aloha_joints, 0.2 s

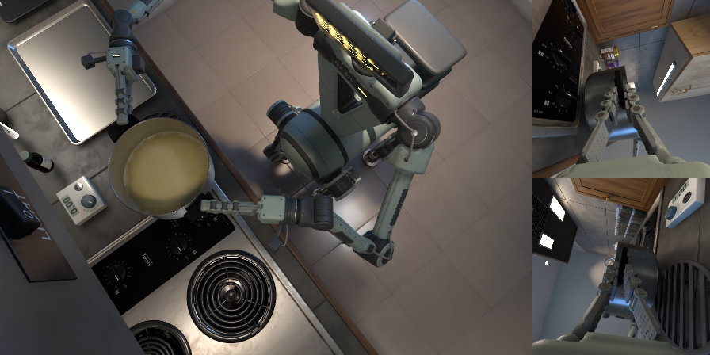R joints 94 70 -80 93 -16 38 -157, 654 -217 1057, 52 85 -1, -1 -1 -100, 10. L joints 48 32 -17 124 -127 58 104, 615 72 1057, 76 -65 -1, 1 -1 100, 10. Torso joints 210. Camera 597 249 1863, -14 -19 -97, -80 61 0
[0.845, 0.559, -0.296, 2.157, -2.225, 1.018, 1.808, 0.09, 1.636, 1.229, -1.399, 1.628, -0.288, 0.660, -2.746, 0.09, 0.210]

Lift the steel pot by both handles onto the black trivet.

[0.861, 0.469, -0.370, 2.191, -2.348, 1.047, 1.868, 0.00, 1.595, 1.299, -1.355, 1.597, -0.254, 0.747, -2.788, 0.00, 0.211]
